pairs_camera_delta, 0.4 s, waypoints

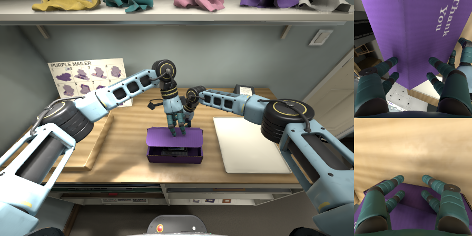R 8 35 696, -34 61 71, 94 24 24, 34, tips 18 -25 131, 19 26 131, -19 26 131, -19 -25 131. L 8 36 514, 23 86 46, 2 -48 88, 60, tips 19 38 131, 19 -37 131, -19 -38 131, -19 38 131. Base. Head 0 49. Camera 610, 0 -66 -75

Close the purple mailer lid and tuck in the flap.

R: position x=-1 y=+4 z=-4 index index_x=+0 index_y=+0 index_z=+0 middle middle_x=+0 middle_y=-1 middle_z=+1 ring ring_x=+0 ring_y=+0 ring_z=+0 | L: position x=-1 y=+33 z=-19 rotation rx=+15.9 ry=-0.1 rz=+0.0 grip=-1 index index_x=+0 index_y=+1 index_z=+0 middle middle_x=+0 middle_y=+0 middle_z=+0 ring ring_x=+0 ring_y=-1 ring_z=+0 | head pan=-0.1 tilt=-0.2
